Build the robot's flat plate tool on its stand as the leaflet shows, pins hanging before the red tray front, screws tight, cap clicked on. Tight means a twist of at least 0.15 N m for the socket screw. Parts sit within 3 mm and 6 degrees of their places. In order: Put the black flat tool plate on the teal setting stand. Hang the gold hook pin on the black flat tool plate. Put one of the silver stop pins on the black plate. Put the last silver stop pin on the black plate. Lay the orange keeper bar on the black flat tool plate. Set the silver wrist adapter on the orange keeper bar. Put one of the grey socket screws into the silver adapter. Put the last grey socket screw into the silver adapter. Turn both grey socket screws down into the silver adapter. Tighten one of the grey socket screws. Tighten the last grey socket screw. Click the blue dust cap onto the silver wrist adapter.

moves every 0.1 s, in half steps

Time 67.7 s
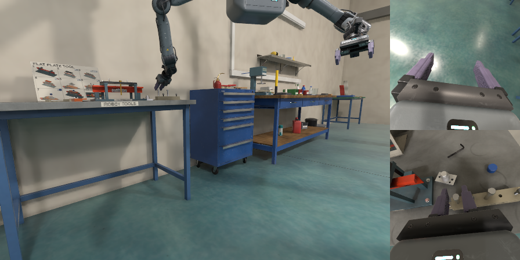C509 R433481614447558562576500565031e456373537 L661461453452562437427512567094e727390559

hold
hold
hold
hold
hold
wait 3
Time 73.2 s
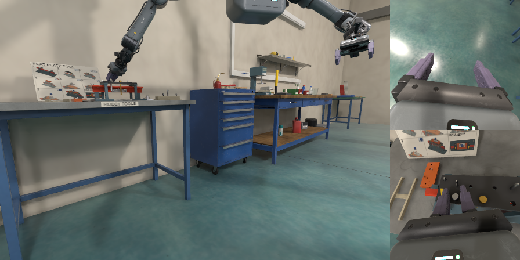C509 R365468569433558546556500583026e454365532 L660461453452562437427512567094e727390559

R507478504
R516458512
R543468530500504500500
R571492548500508498500
R588508556500508498500
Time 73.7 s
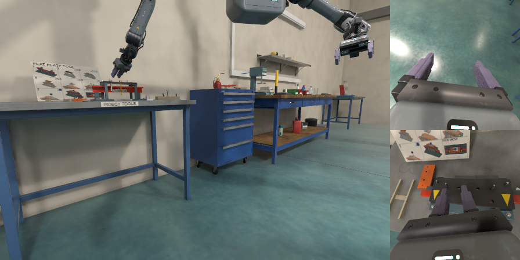C509 R375462575435559547559500581030e452353530 L660461453452561437427512567094e727390559

R588510558500508500500
R588512558502508500500
R588512558502508500500
R590512558500508500500
R588514558500508500500
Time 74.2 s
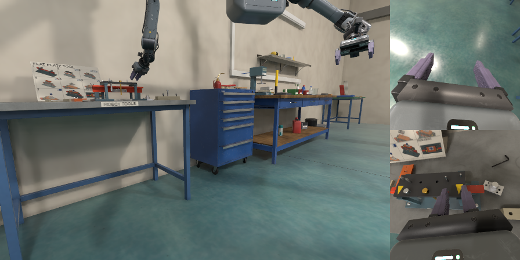C509 R399465591438559552564500577030e452352530 L661461453452562437427512567094e727390559

R588514556500508500500
R590514558500510500500
R588514558500510500500
R588516558500508500500
R588514556500508500500
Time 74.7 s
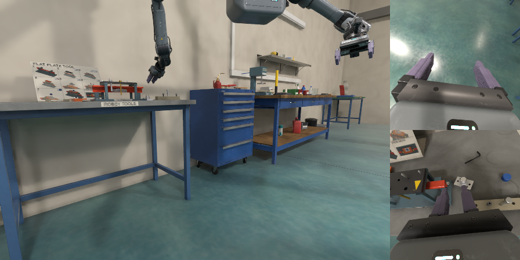C509 R424469607442559557570501571030e452359534 L660461453452562437427512567094e727390559

R590514558500508498500
R588514556500508498500e511546515
R584514555500508500500
R571512542500506500500
R554506536502504500500
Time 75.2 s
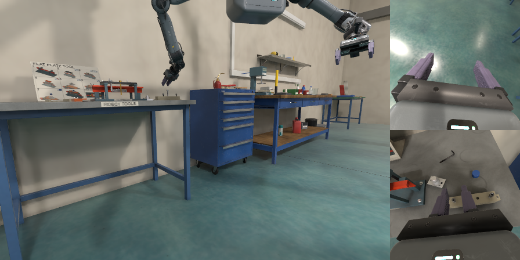C509 R447473621447559560575500566030e455371538 L661461453452562437427512567094e727390559

R529504518
R509502506
R500500500
hold
R500502500
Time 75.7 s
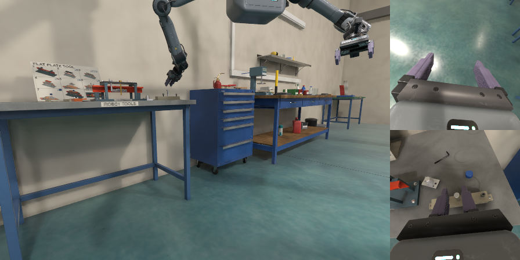C509 R450473624447559561576500566030e456373540 L660461453452562437427512567094e727390559

R497510503
R492520507
R492524510
R492524510
R492522509
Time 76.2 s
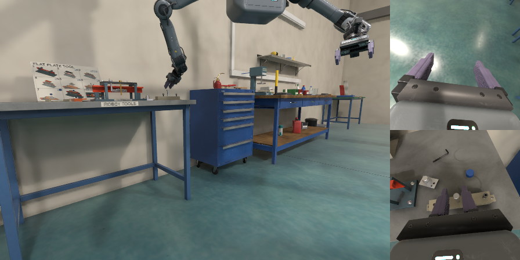C509 R449478626447559561576500566030e458377542 L661461453452562437427512567094e727390559

R494522509
R495512505
hold
hold
R500500500500500500469
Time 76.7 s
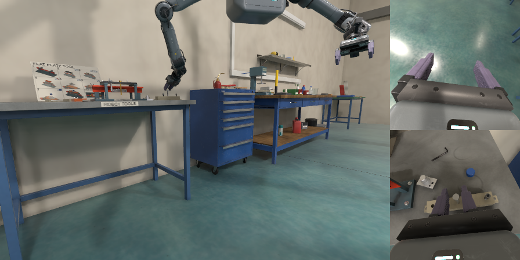C509 R448481627447559561576500565030e459379543 L661461453452562437427512567094e727390559

hold
hold
hold
hold
hold
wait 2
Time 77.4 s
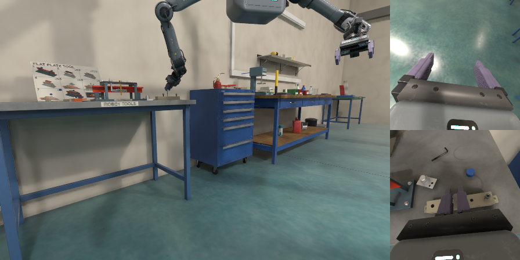C509 R448481627447559561576500565014e459379543 L661461453452562437427512567094e727390559

R500476500
R498450500
R491438496500498500500
R482440488500494500500
R457450472500484500500
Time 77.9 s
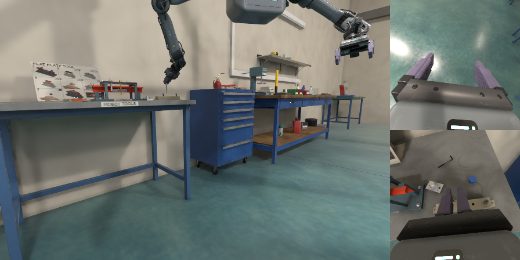C509 R445468625445559559573500568014e455369539 L661461453452562437427512567094e727390559

R431460459500476500500
R420464452500472500500
R419468448500470500500
R419468448500470500500
R417468447500470500500
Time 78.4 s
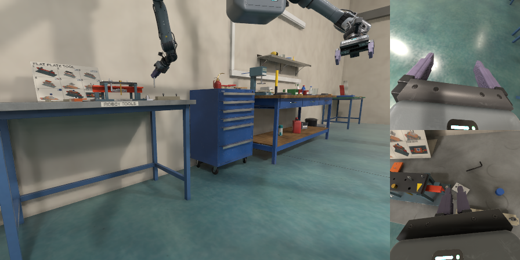C509 R423458611431559542552500585014e452356534 L661461453452562437427512567094e727390559

R418468445500468500500
R420468446498468500500
R421468448498470500500
R419470448500470500500
R420482446500468500500
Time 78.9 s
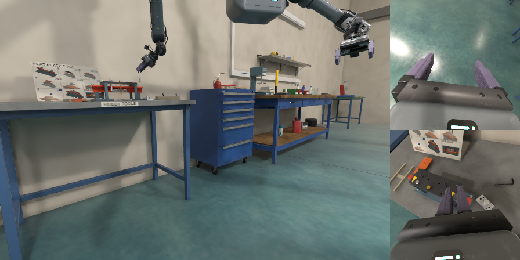C509 R400450596422559521525500597014e451346531 L661461453452562437427512567094e727390559

R422494446500468500500
R436502455500474500500
R452502467500480500500
R475500482
R493500494
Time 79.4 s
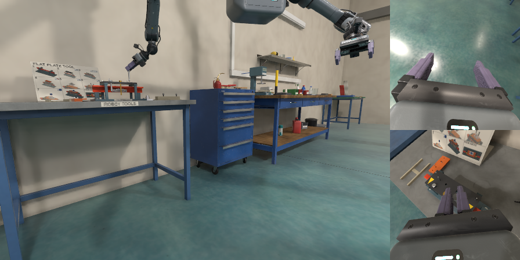C509 R387450587419559506507500600014e451347532 L661461453452562437427512567094e727390559

hold
hold
R498506500
R498514500
R500518500
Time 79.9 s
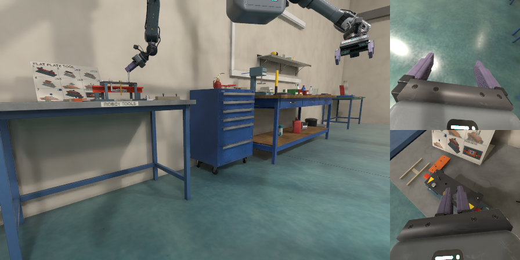C509 R387452587419559506507500600014e451348532 L661461453452562437427512567094e727390559

R502518500
R500510500
hold
hold
hold
R500522500
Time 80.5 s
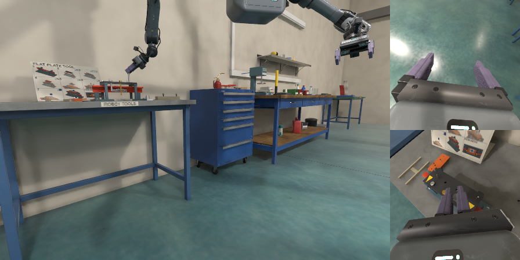C509 R387454587419559506508500600014e451350533 L661461453452562437427512567094e727390559

R500546500
R502554500
R502550500
R500538500
R500526500
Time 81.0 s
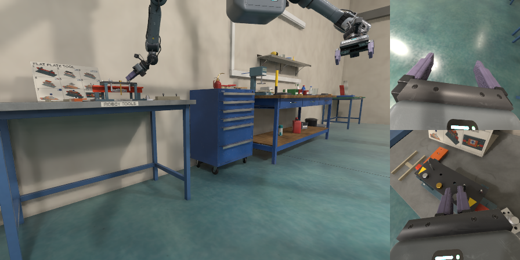C509 R387466587419559506507500600014e452360537 L661461453452562437427512567094e727390559

R500514500
hold
hold
R502506498498500500514
R502506498498500500512
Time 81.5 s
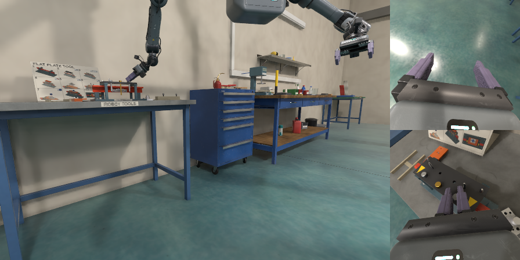C509 R387467587419558506507500600014e453361538 L660461453452562437427512567094e727390559

hold
R502506500500500498500
hold
hold
R502498500
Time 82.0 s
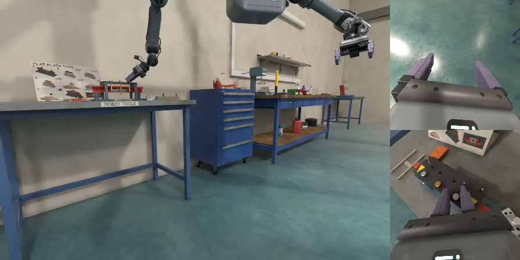C509 R387468587419559506507500600026e453361538 L660461453452562437427512567094e727390559

R503478497
R501456488498504498540
R505460460497512495540
R511478431494520490540
R517490414493524486540
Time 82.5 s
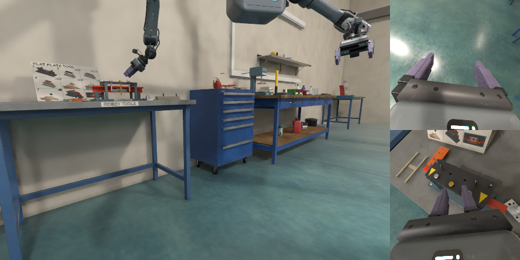C509 R389460576424563512518503598039e451349531 L661461453452562437427512567094e727390559

R518496408493526484540
R516498405493526484540
R518498406495526485529
R518498406495528485500
R518498406493528486500e502474502
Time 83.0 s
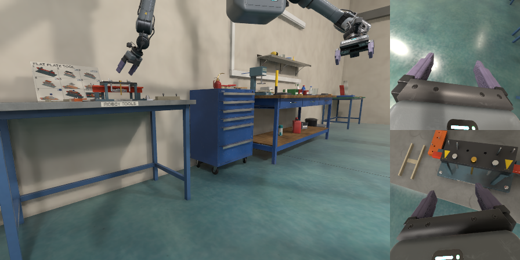C509 R394460550439575526543504590090e453334525 L661461453452562437427512567094e727390559

R518498406493526486500
R517498410493526486500
R514500425494522489500
R512500443496516491500
R508500471
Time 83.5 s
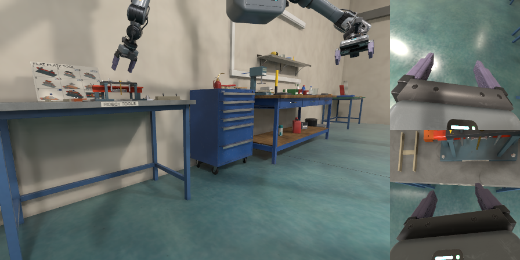C509 R398459530452582532560503580090e453332526 L661461453452562437427512567094e727389559

hold
R500500500500500500500
hold
hold
B497496500
B491490500
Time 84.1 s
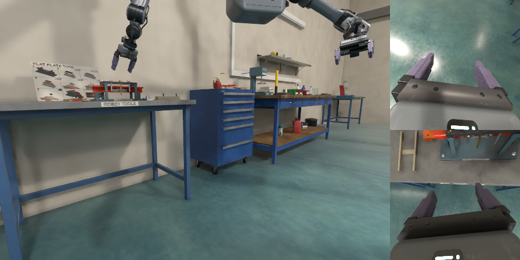C509 R398459530453582532560503580090e452332526 L660461454452562437427512567094e726389559

B484483500
B478477500
R498500502 B473470500
B469465500
B464460500
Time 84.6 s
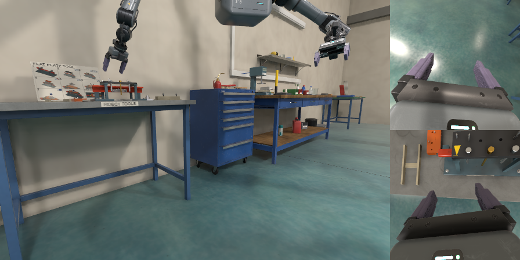C509 R379459541452582532560503580090e436332536 L642461465452562437427512567094e710389569

B460456501
B457454501
B456452500
B455450500
B454450500
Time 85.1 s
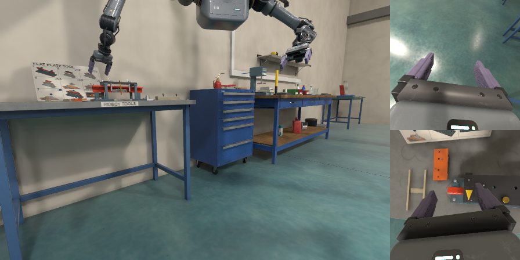C509 R349459560452582532560503580090e406332554 L611461484452562437427512567094e680389588

B455451500
B457452500
B459455501
B462459501
B466463500
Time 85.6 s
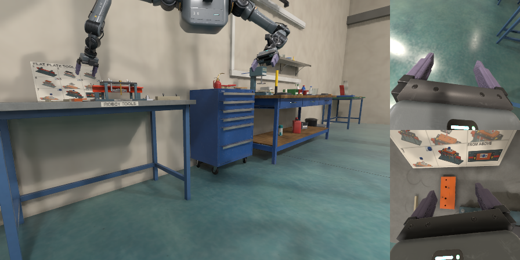C509 R320459578452582532560503580090e377332572 L582461502452562437427512567094e651389606

B471468500
B477474500
B482481500
B488488500
B494495500
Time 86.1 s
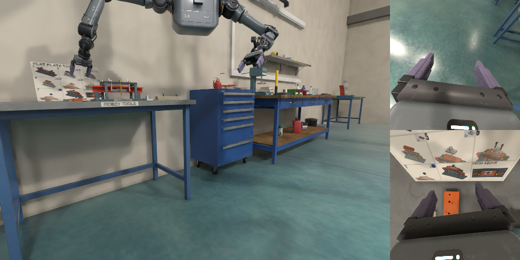C509 R307459586452582532560503580090e362332581 L569461510452562437427512567094e636389616

hold
hold
hold
hold
hold
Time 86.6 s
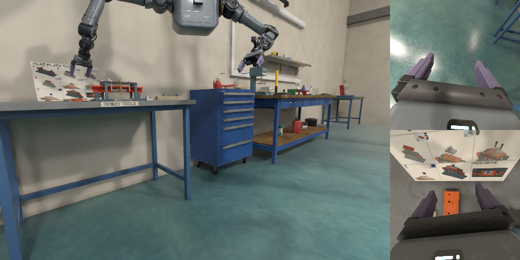C509 R307459586452582532560503580090e362332582 L570461510452562437427512567094e636389616

R503524484500504500500
R507548469502510498500
R511568457502512498500
R511578451502514500500
R511582449502516500500
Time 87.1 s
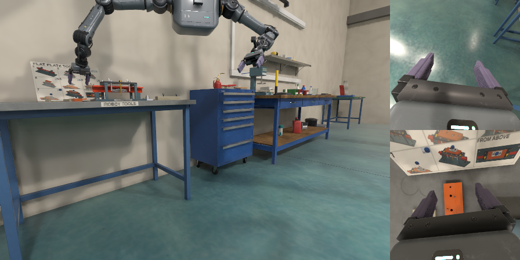C509 R309475576457582538568502573090e362351580 L570461510452562437427512567094e636389616

R513580450502516498500
R511568457502512498500
R509550467502508500500
R504526482
hold
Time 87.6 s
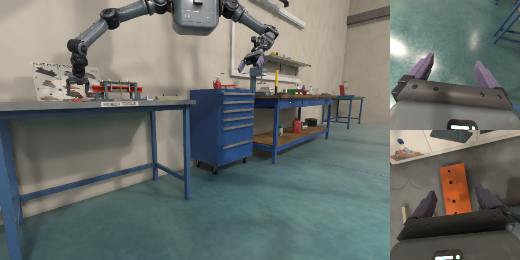C509 R312489567461581543574500567090e371376574 L570461510452562437427512567094e636389616

R496500501500500500500
hold
hold
hold
hold
R497510503
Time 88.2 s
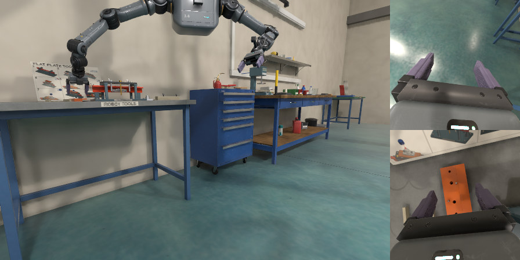C509 R312489567461582543574500567090e371376573 L570461510452562437427512567094e636389616

R495524505
R497530505
R497528505
R492526507
R492526507
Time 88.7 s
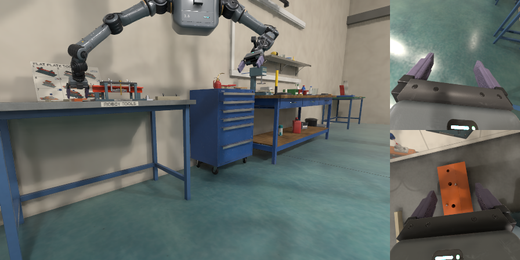C509 R310496569461582543574500567090e377385571 L570461510452562437427512567094e636389616

R498516502498498500500
hold
R496498501500500502500
R500500500500500502460
R502502500500500500460
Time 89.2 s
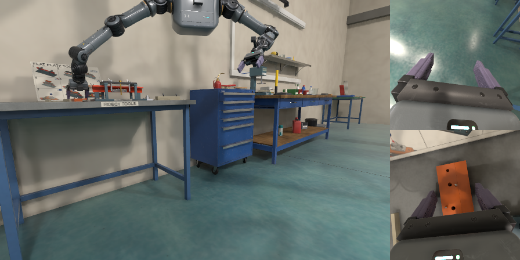C509 R310498569461582542574500568090e378387571 L570461510452562437427512567094e636389616

R498500500500500500460
R500500498
hold
R500500502500500500460
R500500502500500500490
